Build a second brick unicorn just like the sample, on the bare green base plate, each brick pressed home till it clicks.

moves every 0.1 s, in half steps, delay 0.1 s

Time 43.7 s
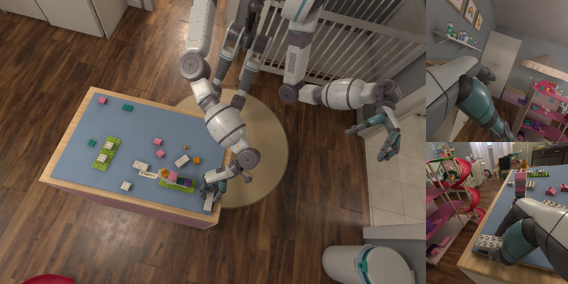C566 R531745294489578438402501519014t522535654i523584655m509554592e508686419 L669671334427544447464541584119t521513652i530370654m506370654e645741442

Rt501511497i502489498
Rt501511497i502488497m500500496
Rm500500496
Rm500500496
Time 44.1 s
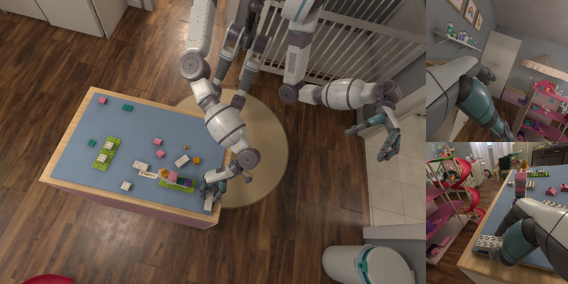C566 R531745294489578438402501519012t521536653i523583655m509553587e508686419 L669671334427544447464541584119t521513652i530370654m506370654e645741442

Rm500500496
R500496500
R500484500m500500496
R498466500e481480492
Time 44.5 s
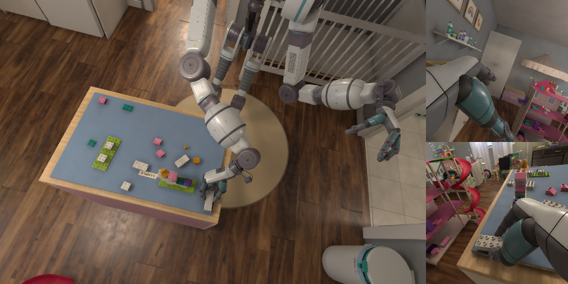C566 R531745294489578438402501519012t521536653i523583654m509553583e508685419 L669671334427544447464541584119t521513652i530370654m506370654e645741442

R496446502e469462487
R487426507m500502498e453458489
R471408513e439460496
R452404521500502500500e428476507
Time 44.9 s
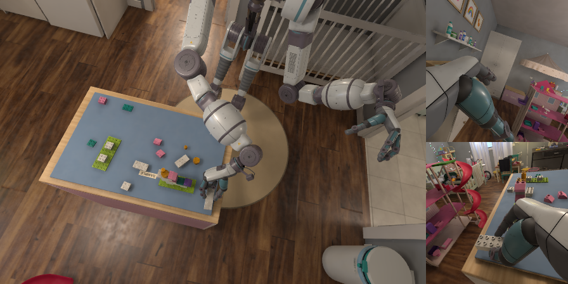C566 R529732295489577438402501519012t521536653i523583654m509555579e499678417 L669671334427544447464541584119t521513652i530370654m506370654e645741442

R434406528
R421420536502502500500
R411428539502502500500
R406440541500504500500e409484533
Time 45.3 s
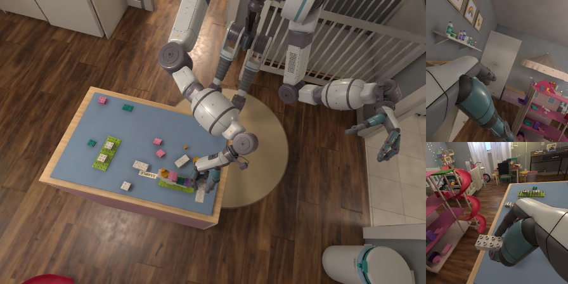C566 R518716300488577438402501520013t521536653i523583654m509555579e486675419 L669671334427544447464541584119t521513652i530370654m506370654e645741442

R400452544e407484539
R396458544500504500500e410486545
R394466544t503511498i501490498e412490551
R394476546e415492554
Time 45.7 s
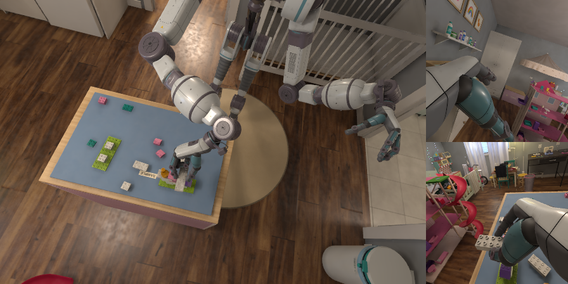C566 R495704309487577438403501522013t521536653i523583654m509555579e463672430 L669671334427544447464541584119t521513652i530370654m506370654e645741442

R392482549500504500500e417494558
R392486549e424494562
R392494547500504500500e428496563
R392498547e432494567
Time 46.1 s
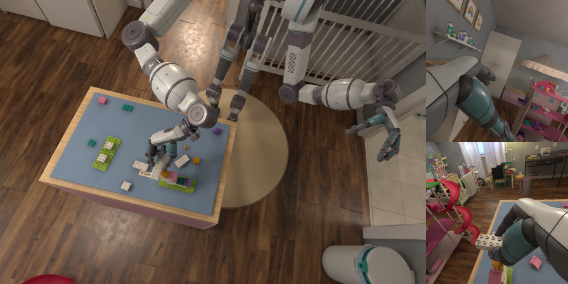C566 R473701319485577438403501524012t523536653i523583655m509555579e446671442 L669671334427544447464541584119t521513652i530370654m506370654e645741442

R390506549500504500500e434496569
R390508549t500510497i501489497e438496570
R392516547e445500572
R394522546500502500500e451502571
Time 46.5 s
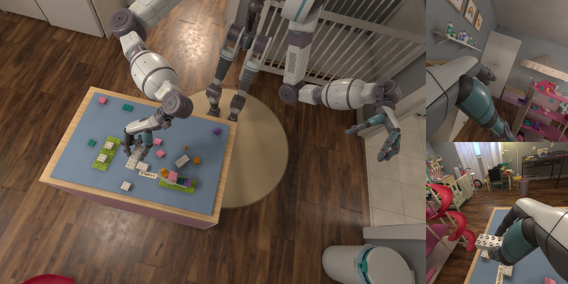C566 R451702328484577438403501526013t523536653i523583654m509555579e434670457 L669671334427544447464541584119t521513652i530370654m506370654e645741442

R396528546500504500500e455502571
R398540546e460504568
R402546544500502500500e466506568
R408560541500502500500e474512563
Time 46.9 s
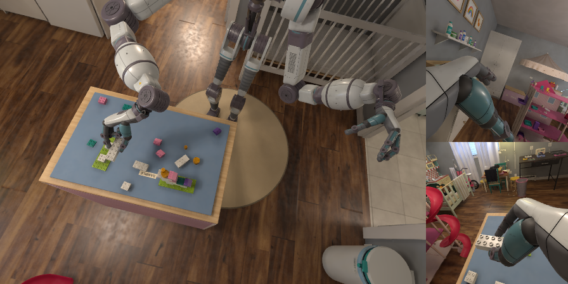C566 R432707336483577438404501527013t522536653i523583654m509555579e427671467 L669671334427544447464541584119t521513652i530370654m506370654e645741442

R415574538e481518554
R433580531500502500500e488522541
R456574518e497522526
R477564510e505520514
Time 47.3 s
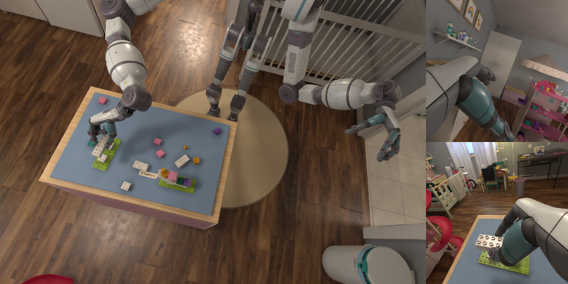C566 R415721344483577439404501529013t522536653i523583654m509555579e422674479 L669671334427544447464541584119t521513652i530370654m506370654e645741442

R490548505e507516505
R496530502
R500520502
hold
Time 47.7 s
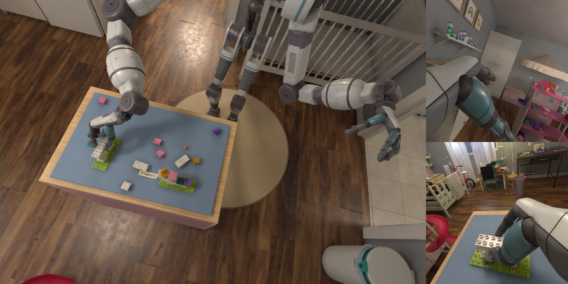C566 R412732345482577439404501529013t522536653i523583654m509555579e423678481 L669671334427544447464541584119t521513652i530370654m506370654e645741442

hold
hold
R504506498500500502500
R508512497
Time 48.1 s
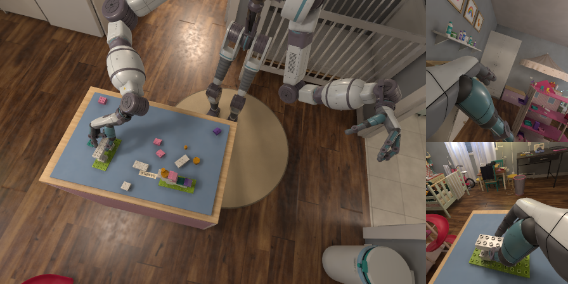C566 R412732345482577438404501529013t522536653i523583654m509555579e423678480 L669671334427544447464541584119t521513652i530370654m506370654e645741442

R510516497502500502500
R506514497
R502514500
R500514502
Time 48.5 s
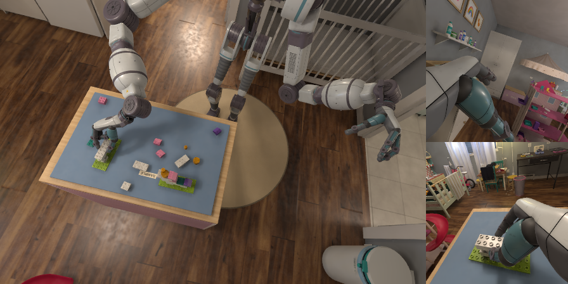C566 R413735345481577439404500529013t522536653i523583654m509555579e425679479 L669671334427544447464541584119t521513652i530370654m506370654e645741442

R500512500
R500508500
R500508500
R500506500
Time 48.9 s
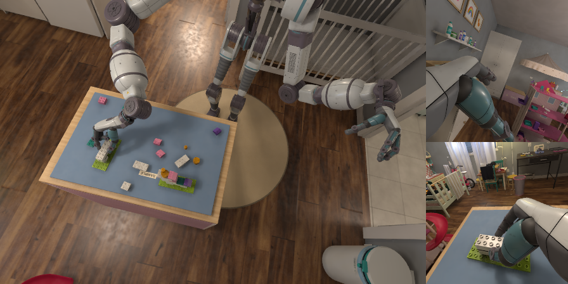C566 R413737345481577439404500529013t522536653i523583654m509555579e425680479 L669671334427544447464541584119t521513652i530370654m506370654e645741442

hold
R500504500
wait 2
R500508500t501514497i502486497
R500514498t502523493i504477493m500500501
R500518498t502529490i505472490e503502494
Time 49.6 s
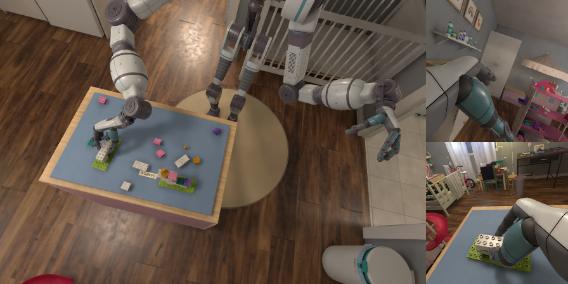C566 R413738345481577439404500529012t522536653i523583654m509555579e425681479 L669671334427544447464541584119t521513652i530370654m506370654e645741442

R500524498e503502494
R500528498i504472490m500500499
R500532496502500500500
R498530496
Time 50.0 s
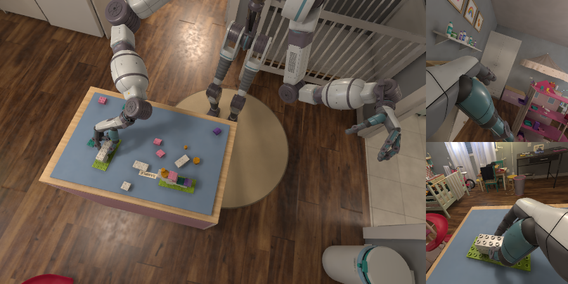C566 R413739345481577439404500529011t524537653i524582654m509555579e426681479 L670671334427544447464541584119t521513652i530370654m506370654e645741442

R498530496
R498530496
hold
hold
R500514498502500500500t500515496i502485496
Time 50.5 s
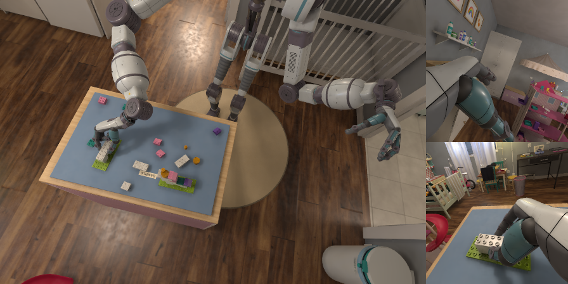C566 R413739345480576438404499529011t524537653i524582654m509555579e426681479 L670671334427544447464541584119t521513652i530370654m506370654e645741442

R500502498500502500500t499500500i500499500
R500500498t500499500i499500500
R500498498500500500500i499500500
Rt500500499
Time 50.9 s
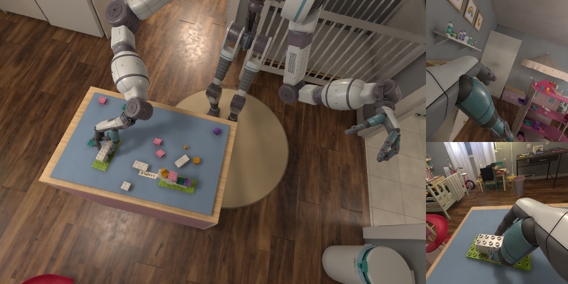C566 R413739345480576438404499529014t524535653i523584654m509555579e426681479 L669671334427544447464541584119t521513652i530370654m506370654e645741442

R500496500t500499500i500501500
R500490500t500495500i500504500m500500501
R500478500t499488501i499510500m500499507
R500464500t498487500i499511500e490482501
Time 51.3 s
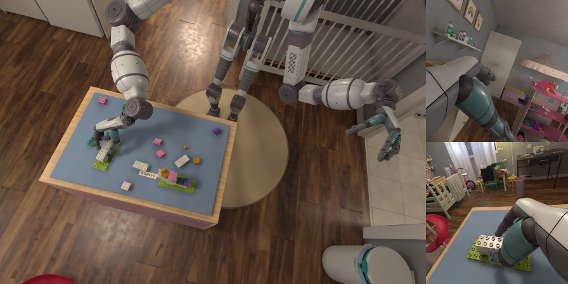C566 R413737345480576438404499529019t524532653i523587655m509555579e425681479 L669671334427544447464541584119t521513652i530370654m506370654e645741442

R500450502i499507500m500500507e486474503
R494432505502494500500i499502500m500500507e479464512
R488418505506484497500t499499500m500500506e470454523
R481418508512474497500m500500504e465448534
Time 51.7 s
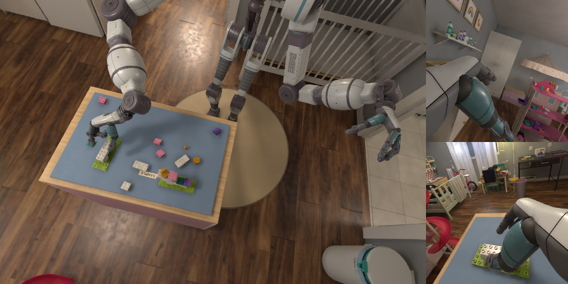C566 R413725345481576438404498527034t522520653i521596655m509554590e423676480 L669671334427544447464541584119t521513652i530370654m506370654e645741442

R477428510514468497500e464448540
R475436508514464497500e468448541
R477448508514464497500m500500501e472452539
R480458506512468497500
